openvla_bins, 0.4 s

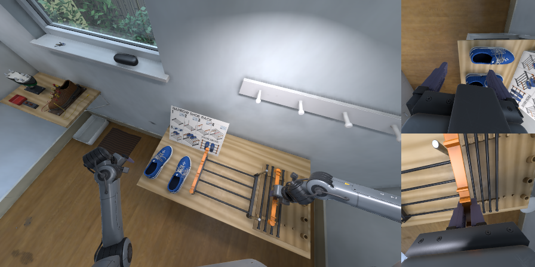R 391 323 706, 0 45 89, 94 31 -16, 17. L -407 190 712, 0 45 89, 52 -76 38, 94. Base. Camera 1791, 0 -45 -89

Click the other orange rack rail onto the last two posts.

100 122 131 128 128 128 0 128 128 128 128 128 128 255 128 128 128
